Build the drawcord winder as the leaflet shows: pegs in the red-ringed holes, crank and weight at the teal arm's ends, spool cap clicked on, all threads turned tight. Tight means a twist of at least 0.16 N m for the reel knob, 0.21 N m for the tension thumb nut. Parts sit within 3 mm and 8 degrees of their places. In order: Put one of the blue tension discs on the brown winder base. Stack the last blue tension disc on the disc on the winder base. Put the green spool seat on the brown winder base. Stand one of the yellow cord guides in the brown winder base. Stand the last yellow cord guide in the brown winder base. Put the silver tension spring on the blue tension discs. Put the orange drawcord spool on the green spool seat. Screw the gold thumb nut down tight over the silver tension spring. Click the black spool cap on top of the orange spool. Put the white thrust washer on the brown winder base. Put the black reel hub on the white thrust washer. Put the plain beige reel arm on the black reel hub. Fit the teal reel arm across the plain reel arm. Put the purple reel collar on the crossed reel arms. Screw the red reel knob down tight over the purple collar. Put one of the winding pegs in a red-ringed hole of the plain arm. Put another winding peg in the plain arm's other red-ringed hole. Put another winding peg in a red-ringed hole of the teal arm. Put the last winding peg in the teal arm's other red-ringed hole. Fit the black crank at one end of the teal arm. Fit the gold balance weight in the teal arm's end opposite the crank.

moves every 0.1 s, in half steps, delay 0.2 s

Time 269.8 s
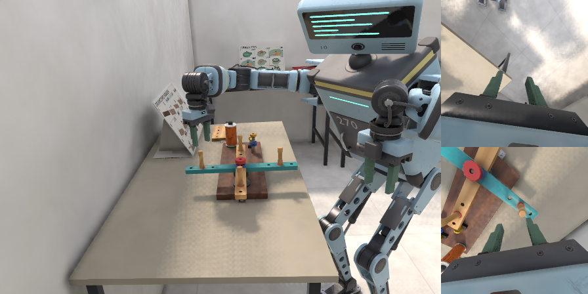C522 R476609528500600501433500426048e514566598 L586604422500600500544500410048e655570394

R528498620
R526502621e540506612
R528504622e549506606 Le498504499
R529508621e554510600
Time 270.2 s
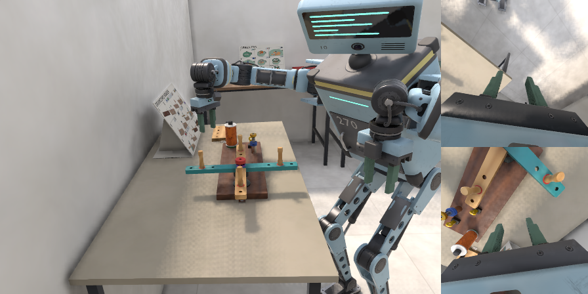C522 R481606554499600501433500426048e521568624 L586604422500600500544500410048e655570394

R528512620
R525512620
R528518620
R528520620
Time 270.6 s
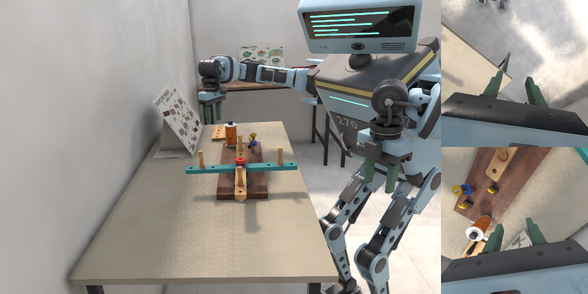C522 R487608581500600501433500426048e534571645 L586604422500600500544500410048e655571394

R526522618
R525524617
R525530617
R526536616
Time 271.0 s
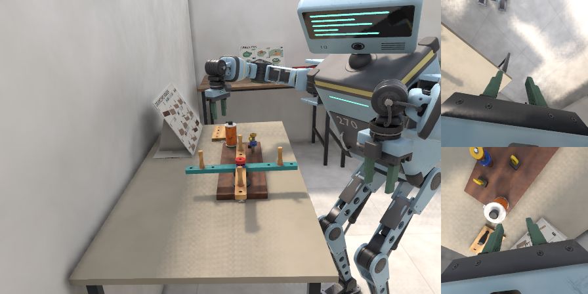C522 R492613608500600501433501426048e551574660 L586604422500600500544500410048e655571394

R526544613e576512537
R524550606e569514529
R519558586e554512522
R512566557
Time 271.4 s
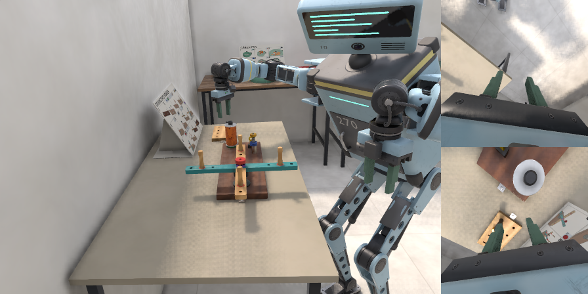C522 R497621633501600501433501426048e567577669 L586604422500600500544500410048e655571394

R506564534502500501500
R503552513
R502534501
R500520500
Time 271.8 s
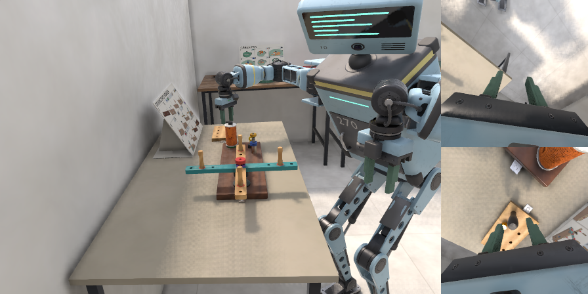C522 R499635645501600501433501426048e572578670 L586604422500600500544500410048e655571394

R498508499
R498502499
hold
hold
